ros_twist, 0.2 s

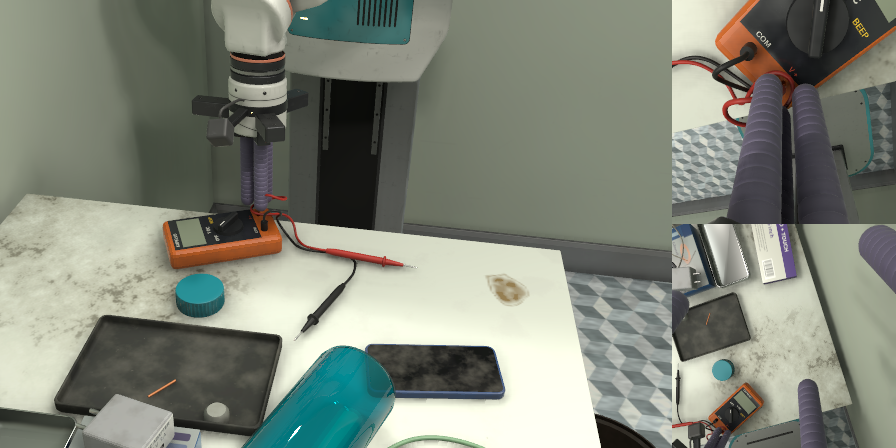R 664 -338 408, 57 -9 -81, 35 -87 35, 116. L 471 -73 53, 12 2 -99, -7 -100 -2, 10. Camera 1273 95 579, -82 -7 -57, -12 99 5

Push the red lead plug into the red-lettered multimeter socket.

right_twist: {linear: {x: 0.000, y: 0.000, z: 0.000}, angular: {x: 0.00, y: 0.00, z: 0.00}}
right_gripper: {position: 0.116}
left_twist: {linear: {x: 0.005, y: 0.002, z: -0.004}, angular: {x: 0.00, y: 0.00, z: 0.00}}
left_gripper: {position: 0.000}
